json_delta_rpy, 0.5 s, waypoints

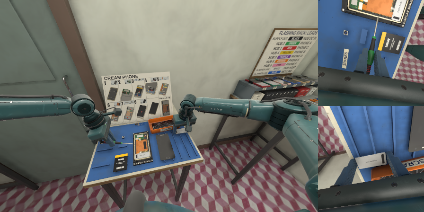R 501 -213 16, 12 0 -99, -2 100 0, 69. L 441 136 81, 1 -21 -98, -100 -3 0, 15. Base. Camera 116 -16 481, 80 -14 -58, -18 -98 0

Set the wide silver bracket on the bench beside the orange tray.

{"right": {"position": {"x": 0.0, "y": 0.0, "z": 8.0}, "rotation": {"roll": 0.0, "pitch": 0.1, "yaw": 0.0}, "grip": 0.66}, "left": {"position": {"x": -0.8, "y": -0.9, "z": -0.4}, "grip": 0.00}}
